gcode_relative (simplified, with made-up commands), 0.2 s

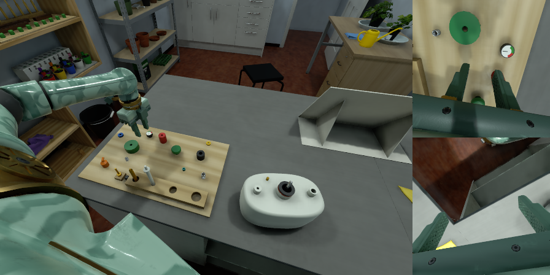R 305 -290 189, 0 0 -100, 0 100 0, 110. L 400 538 105, -1 -1 -100, 99 16 -1, 37. Base. Head 35 47. Camera 141 46 599, 56 39 -74, 57 -82 0

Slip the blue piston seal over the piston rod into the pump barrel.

T2 G91 G1 X-4.4 Y47.1 Z-10.6
